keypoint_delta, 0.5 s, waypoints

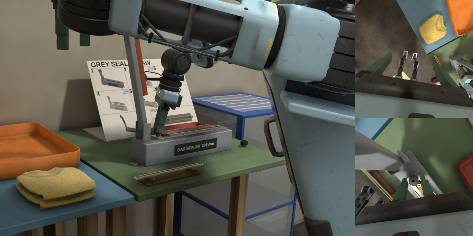R -43 338 1295, -22 97 -6, -20 1 98, 33. L -202 61 883, 0 100 0, 13 0 99, 110. Base. Camera 441, 1 23 97, 100 -4 0

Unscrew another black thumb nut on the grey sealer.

R498500482478501547531501515 L500500500 B500500500
